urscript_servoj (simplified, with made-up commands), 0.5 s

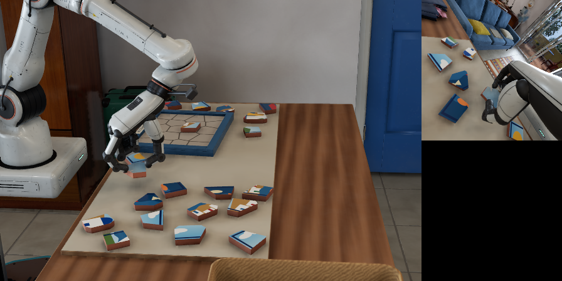R joints 18 17 101 -61 106 104, 469 -253 60, 0 0 -100, -84 -54 0, 24, tips 24 35 155, 24 98 157, 9 63 89, -14 60 80, -31 59 72. Torso joints 385. Base. Camera 846 -1635 697, -13 92 -37, 99 12 -3
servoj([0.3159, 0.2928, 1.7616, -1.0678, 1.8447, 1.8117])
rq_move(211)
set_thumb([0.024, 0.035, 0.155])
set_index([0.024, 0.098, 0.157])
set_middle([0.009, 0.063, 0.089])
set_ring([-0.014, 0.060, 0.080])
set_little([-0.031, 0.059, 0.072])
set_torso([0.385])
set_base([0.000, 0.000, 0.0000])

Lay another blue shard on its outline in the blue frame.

servoj([0.1051, 0.3606, 1.6279, -0.9889, 2.1736, 2.0387])
rq_move(239)
set_thumb([0.025, 0.050, 0.151])
set_index([0.026, 0.085, 0.152])
set_ring([-0.014, 0.060, 0.079])
set_little([-0.030, 0.059, 0.072])
set_base([0.000, 0.000, -0.0001])
